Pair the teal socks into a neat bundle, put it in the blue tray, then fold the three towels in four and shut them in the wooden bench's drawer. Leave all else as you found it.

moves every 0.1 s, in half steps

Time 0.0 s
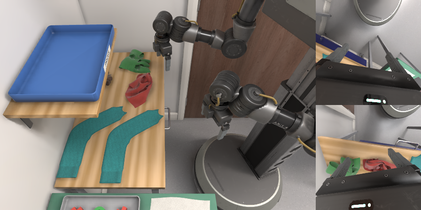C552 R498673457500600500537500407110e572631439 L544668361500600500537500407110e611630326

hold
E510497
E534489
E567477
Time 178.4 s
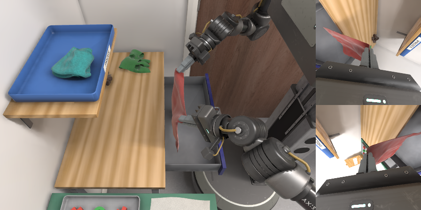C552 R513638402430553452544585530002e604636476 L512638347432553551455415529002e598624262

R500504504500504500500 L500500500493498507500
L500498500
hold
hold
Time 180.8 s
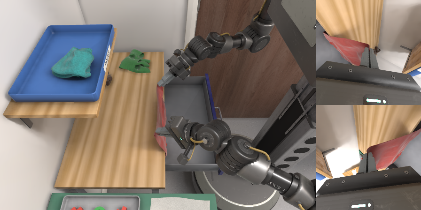C552 R493658402427558463552582526002e601640458 L492658347428558538449418527002e596634282

R454540503502508496500 L456542499498492498500
R452542501502508496500 L454544499500492498500
R452544501500508498500 L452542499500492496500
R452544501500508498500 L452542499498492496500
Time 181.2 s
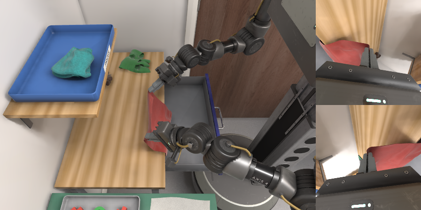C552 R484666403426559467554581524002e594640454 L483666347427559534446419525002e590636289

R452540503502508498500 L452540499498492498500
R452538503502508496500 L454538499498492498500
R456536501502508496500e463496472 L454536499500492498500
R458532501502508498500 L456532499500492498500
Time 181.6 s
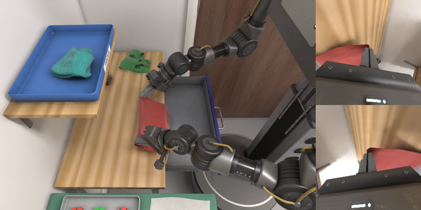C552 R472675403426561472558579521002e585639450 L471675347426561529443421522002e582636295

R458528501502508498500 L458528499498494498500
R458524503500506498500 L460524498498494498500
R458524503500506498500 L458522499500494498500
R458524503502506498500 L458524501500494498500
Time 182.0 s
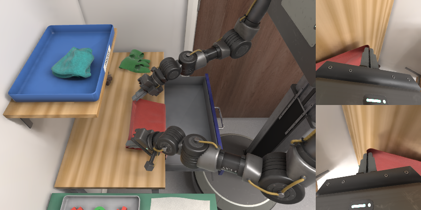C552 R463681403425562476559578518002e577637446 L462681347426562526442421520002e574635300

R458522501502506498500 L458522501500494498500
R458520501500506498500 L460522498500494496500
R460518500500506498500 L460518498500494498500
R464518502502506498500 L464518498498494498500
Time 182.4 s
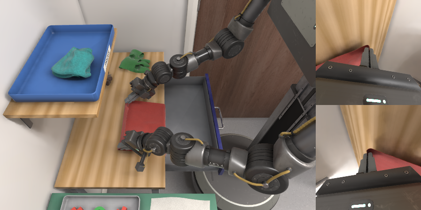C552 R454685403425563479561577516002e567634442 L454686347426563522440422518002e565633305

R470516501 L470514499
R476512501500504498500 L476510499500496498500
R482506500500504498500 L482508500500496498500
R490504501500504498500 L490506499500496498500
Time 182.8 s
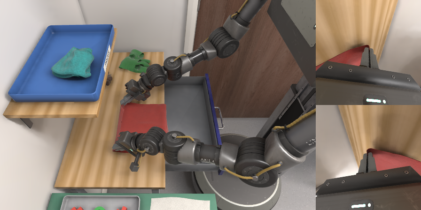C552 R449688403426564481562577515002e561631439 L449688347426564520438423517002e559631309

hold
L500500500
R500500500
hold
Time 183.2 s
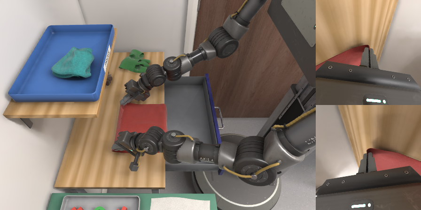C552 R449688403426564482563577515002e560631439 L448688347426564520438423516002e559630310

hold
hold
hold
hold
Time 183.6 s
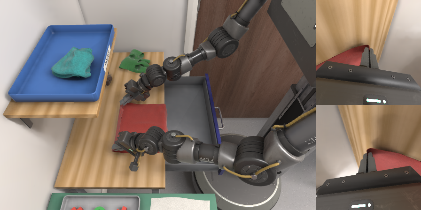C552 R449688403426564482563577515002e560630439 L448688347426564520438423516002e559631310

hold
R500500502
hold
hold
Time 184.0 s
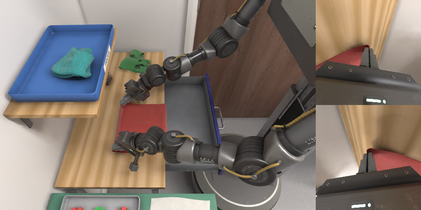C552 R449688403426564482563577515002e560630439 L448688347426564520438423516002e559631309

hold
hold
hold
hold
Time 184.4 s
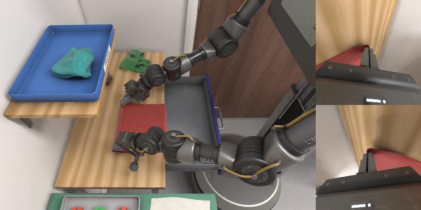C552 R449688404426564482563577515002e560631439 L448688347426564520438423516002e559631309

hold
R498498498 L496500500
R494498499 L494498501
R490498497 L490498501
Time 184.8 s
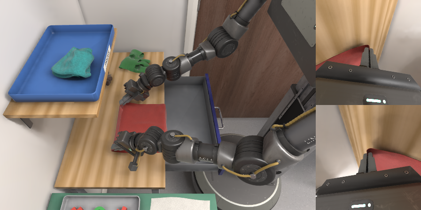C552 R448688403426564482563577515002e559630438 L448688347426564520438423516002e558630310

R488498497 L488498501
R488496497 L488496501
R492494497 L492494501
R502492498 L500492500
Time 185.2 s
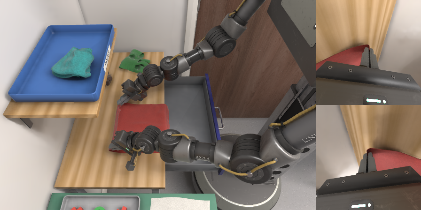C552 R446687403426564482563577515002e557629438 L445687347426564519438423516002e556629310

R510488499 L508488501
R518482500 L518480500
R524474499 L524474499
R530468501e539518506 L532470498e537516488
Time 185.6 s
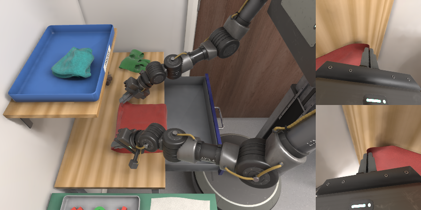C552 R449683403426564482563577515002e561631439 L449683347426564519438423516002e560631308

R536466500 L536466500
R540466500 L540466500
R542468501 L542466499
R544470499 L544470501
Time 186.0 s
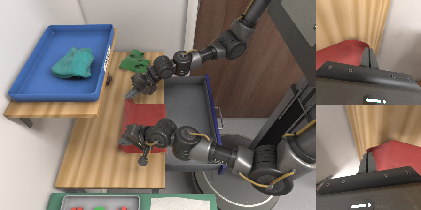C552 R459675403426564482563577515002e571635441 L458675347426564519438423516002e568634305

R544474499 L544474501
R542480499 L544482499
R540488500 L540488500
R540498500500500502500 L540496502500500502500
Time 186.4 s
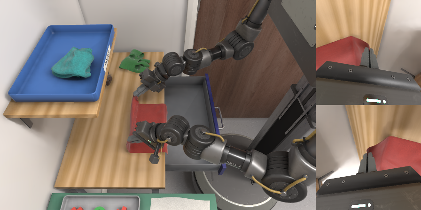C552 R467672402426564482563577515002e579638444 L466672347426564519438423516002e576636301

R542504501e545510505 L542504501
R544508499498500504500 L544508499502500504500
R546510499499500506500 L546510499503500506500
R548514499499500506500 L546514499501498506500
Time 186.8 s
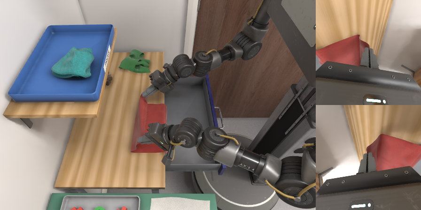C552 R478674402423561481560579514002e588640445 L477674347424562520441421516002e585637298

R548518501499502506500 L546518501501498506500
R544518499499500506500 L544520501501500506500
R542520499499500506500 L542520499503500508500e548502499
R536520500499500506500 L538520500503500508500e544502501
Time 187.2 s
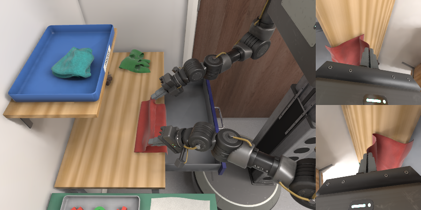C552 R486677402421558481557581514002e598640447 L485677347421558520444419515002e595638297

R534520500497500506500 L534520500503500506500
R528522501497500506500 L528522501501500506500
R524524499499500506500 L526524499501500506500
R524528499499500506500 L524526499503500506500
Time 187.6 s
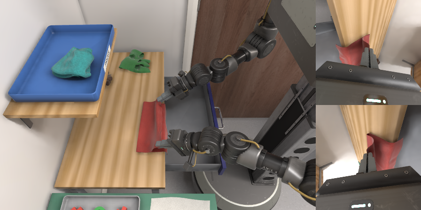C552 R493682402418554480552584513002e605640449 L492682347418554521448416514002e602638297

R524528499499500506500 L524528499503500506500
R522530500499500506500 L522530500501500506500
R520530500499502506500 L520530500501500506500
R518528500499502506500 L518528500503500506500
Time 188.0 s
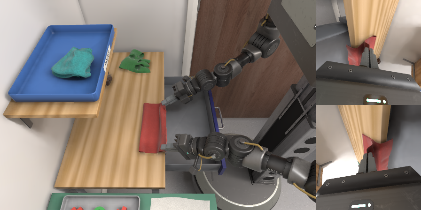C552 R497688402416550480549586512002e608640449 L496688347416551522451414513002e606638297

R514522500498500504500 L514524500503500506500
R510516501498500504500 L510516501501500506500
R506512501498500504500 L506512499500500504500
R504506500
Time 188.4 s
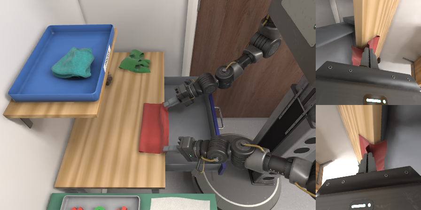C552 R499692402414547479546588511002e610640449 L499692347415547522455412512002e608638298

L500502500
hold
hold
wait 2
R494492501500500498500 L494490501500500498500
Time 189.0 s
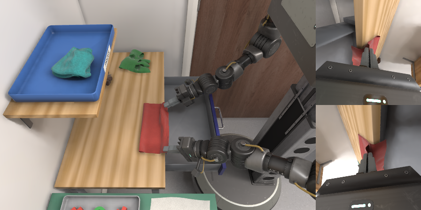C552 R500692402414547479546588511002e610640449 L499692347415547522454412512002e608638298

R486480500501500494500 L488480499499500494500
R476466501501500492500 L478468500499500492500
R470456499501500490500 L470456501497500492500
R462452500503500490500 L462450500497500490500
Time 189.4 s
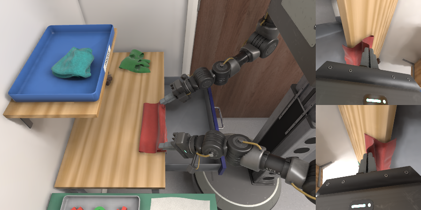C552 R494685402418553480551585512002e607640449 L494684347418552522449415514002e605638297

R458452501503500490500 L458452501497500490500
R456460501503500492500 L456460501499500490500
R456470499501500492500e460500484 L456470501499500490500
R458482499501500492500 L458482501499500492500
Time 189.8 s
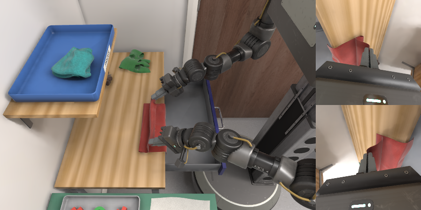C552 R485677402421558481557581513002e599640447 L484677347422559521443419515002e595638297

R458490501501500494500 L458492501499500494500
R456496501502500496500 L456496501500500496500
R452496501500500496500 L452496501498500496500
R450498501502500496500 L450496499498500496500
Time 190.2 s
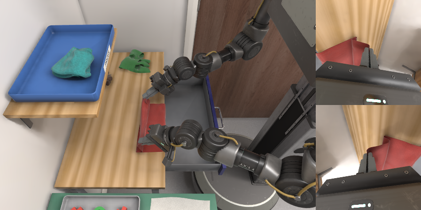C552 R475676402423561481560579514002e589640445 L475676347424561520441421516002e586638299

R450498500502500496500 L450498500500500496500
R450496500500500496500 L452498501500500496500
R452496501500500496500 L454498501500500496500
R456498501 L456498499500498496500e460492520
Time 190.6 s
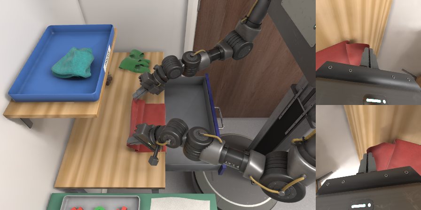C552 R465675402425563481562577515002e578637444 L464676347425563520439423516002e576636301

R458500501502500498500 L456498499
R460502500 L458502503500500498500
R460506500 L460506500
R460514500 L462514498
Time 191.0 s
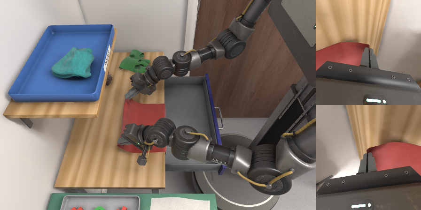C552 R456677402425564482562577515002e570635442 L455677347426564519438423516002e567634305

R460518500 L460518500
R462522500 L460522500
R462524500 L462524500
R464524500 L464526500
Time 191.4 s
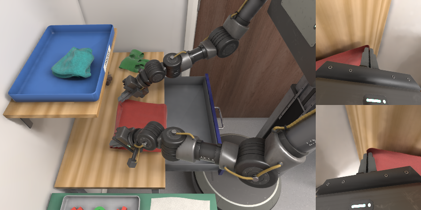C552 R448681402425564482562577515002e561631440 L447681347426564519438423516002e559631308

R466524502 L466524502
R472524501 L472522501
R478520500 L478520500
R484514500 L484514500
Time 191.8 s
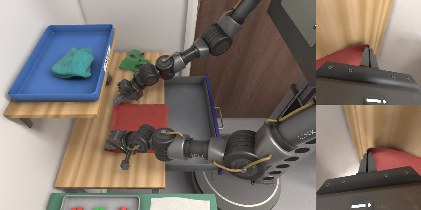C552 R441686403425564482562577515002e553626437 L441686348426564520438423516002e552627312

R490510499 L490508499
L496504498
L500502500
R500498502
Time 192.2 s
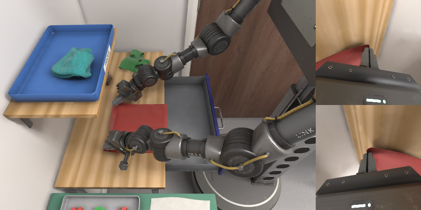C552 R440687402425564482562577515002e550625436 L440687348426564519438423516002e550626313

hold
hold
hold
R504494500 L504494500
R510488499 L510486499
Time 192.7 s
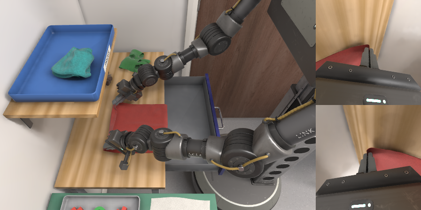C552 R441687403425564482562577515002e551625437 L440687348426564519438423516002e550626313

R518478500 L518478500
R526470499e539522506 L526470499
R532462500 L532462500
R536458500 L538458500
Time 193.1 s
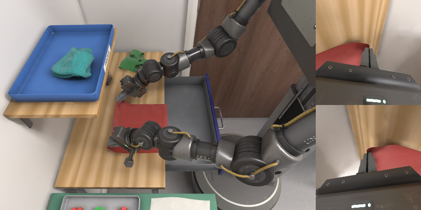C552 R446681403425564482562577515002e558629438 L445681348426564519438423516002e557629309

R542458499 L542458499
R544458499 L544456501e544520483
R546462501 L544460499e543518485
R546466499 L544466501e541514485
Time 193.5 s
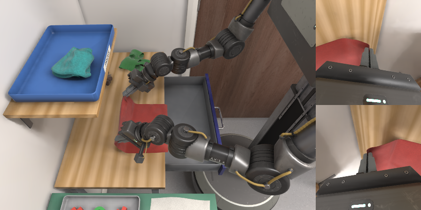C552 R455672403425564482562577515002e568634441 L454672347426564519438423516002e566633305

R544474499 L544476499
R540484500 L542486499
R540496500 L540496500500500502500
R540502500498502502500 L540502502
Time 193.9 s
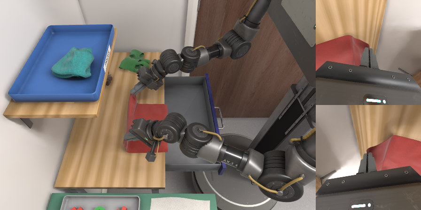C552 R464668402425564482562577515002e576637444 L464668347425564519438423516002e574635301

R542506499498502504500 L542508501500500504500
R544510499498500504500 L544510499501500506500
R544514501499500506500e549510507 L544512499503500506500
R546516499499500506500e551508504 L544514499503500506500
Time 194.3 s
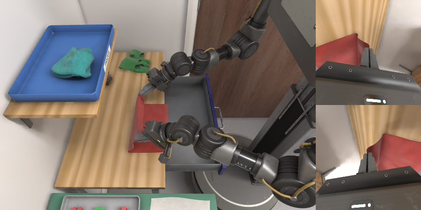C552 R475671402423561481559579514002e586639446 L474670347423561520441421515002e583637298

R544518499499500506500e549506507 L544518499501500506500
R542518499499500506500 L544520499501500506500
R538520500499500506500 L540520500503500506500
R538520500499500506500 L538520500503500506500
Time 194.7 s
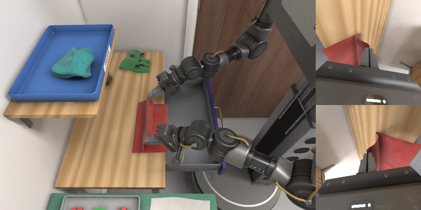C552 R482674402421558481556582513002e595640447 L482674347421558521444418515002e592638296

R536524500497500508500 L536524500501500508500
R536526500497500508500 L536528500501500508500
R536534500497500508500 L536534500503498508500
R536538500499500508500 L534536500503500510500
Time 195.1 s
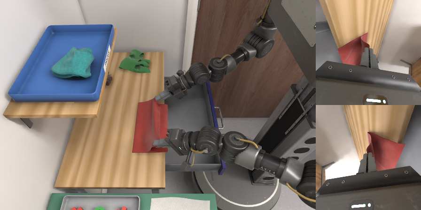C552 R491681402417552480550586512002e603640449 L491681347417552521450415513002e600638296

R534540500499500508500 L534540500503500510500
R532540500497500508500 L532540498503500508500
R528538499497500508500 L528538499503500508500
R526534499499500506500 L524534501501500508500
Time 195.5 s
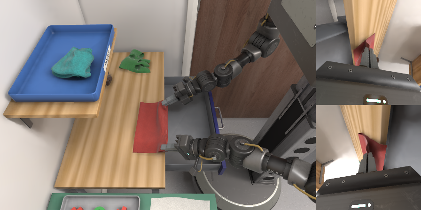C552 R498689402414546479545589511002e609640450 L497689347414546523455411512002e606638297

R516522500499500506500 L518524502501500506500
R510516501 L510514501500500504500
R506508499498500502500 L506508499
L502504500502500502500
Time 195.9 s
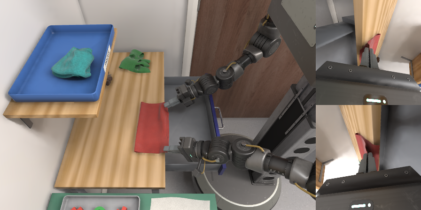C552 R500692402413544478543590510002e610640450 L499692347413544523457410512002e608638298

R500500500
hold
L500498500
hold
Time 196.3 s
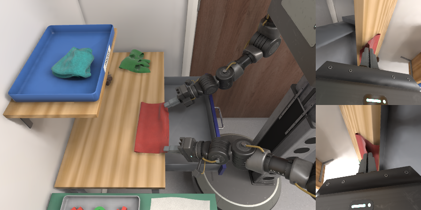C552 R500692402413544478543590510002e610640450 L499692347413544523458410511002e608638298

hold
R500498500500502502510 L500500500500500500510
R500498500500502500507 L498498500500500500507
R498498498500500500512 L498496500500500500514
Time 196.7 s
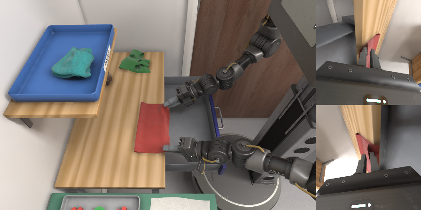C552 R500692402413544479543590510012e610640449 L499692347413544523458410511008e608638298

R496494498 L496494500
R496492498500500500510 L496492502500500500516
R496490500 L496490502
R498490500 L498490500
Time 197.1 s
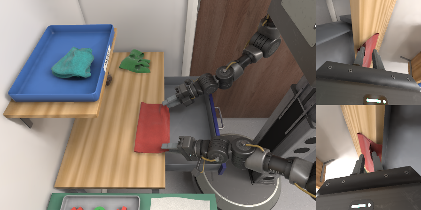C552 R499690402413544479543590510024e610640449 L498690347413544523458410511024e608638298

R506492501 L506492497
R514492502 L516494496
R525492505 L527494493
R531494507 L533494492
